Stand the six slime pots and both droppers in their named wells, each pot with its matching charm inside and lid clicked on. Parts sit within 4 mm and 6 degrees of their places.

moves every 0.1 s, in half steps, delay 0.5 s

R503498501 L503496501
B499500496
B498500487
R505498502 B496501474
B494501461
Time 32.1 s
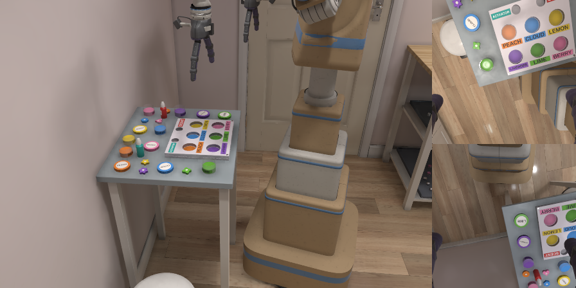C533 R532609611500600500465500406126t500426646i500574647e555530659 L489609528500600500535500594126t500575646i500426647e528517493

B492501448
B490501438
B489502430
L504498500 B488503424
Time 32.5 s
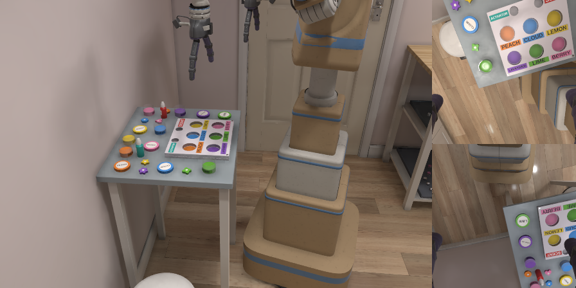C533 R533609612500600500463500407126t500426646i500574647e557530659 L488609530500600500537500593126t500575646i500426647e527517494

B488503422
B487502419
B487502422
B488502426
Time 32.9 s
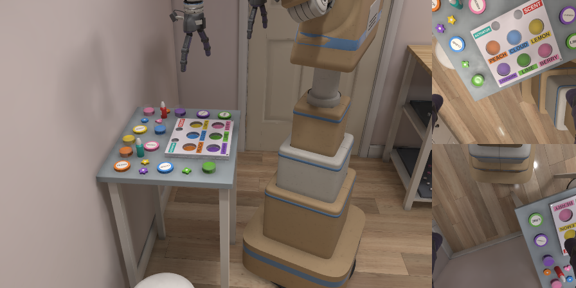C533 R540609621500600500449500414126t500426646i500574647e569530663 L482609547500600500551500586126t500575646i500426647e516517504

B489502432
B491501440
B492501450
B494501462
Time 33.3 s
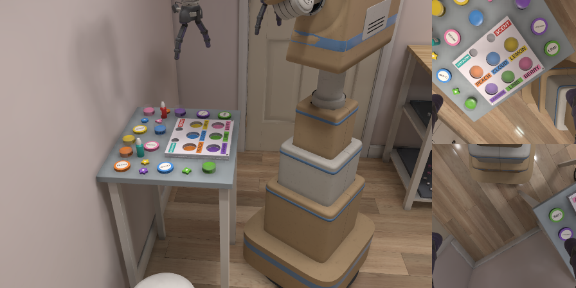C533 R554609632500600500429500430126t500426646i500574647e595530666 L479609575500600500571500570126t500575646i500426647e500517527

B496501475
B498500488
hold
hold
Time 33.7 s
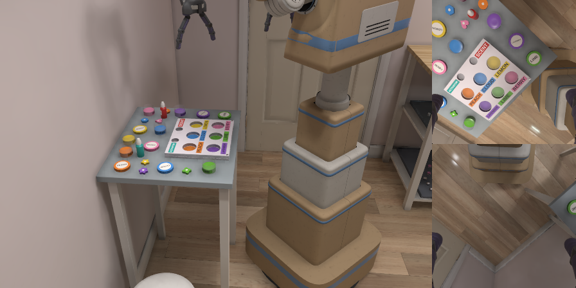C533 R564609637500600500419500442126t500426646i500574647e608530664 L481609593500600500581500558126t500575646i500426647e494517541

hold
R504502499e494514502 L504500499e505498507
R504512499e493530503 L504512499e518494512
R504526499e494540502 L504524499e526498516
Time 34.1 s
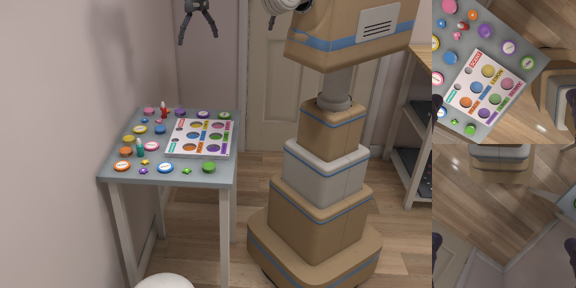C533 R568609639500600500415500447126t500426646i500574647e615530662 L483609599500600500585500553126t500575646i500426647e492518548

R504528500e497536499 L504526499e526504516
R504516499e497522499 L504516499e520500513
Re499506496 Le513496510
hold
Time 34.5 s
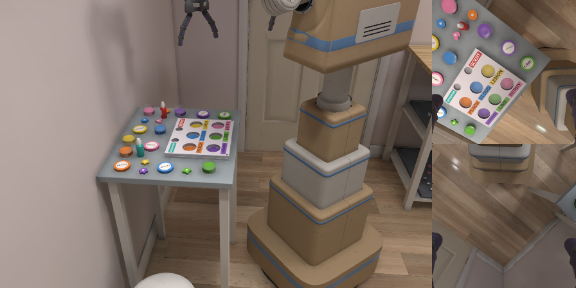C533 R568609639500600500415500447126t500426646i500574647e615531663 L483609599500600500585500553126t500575646i500426647e493517548

hold
hold
hold
L499496496501498502500
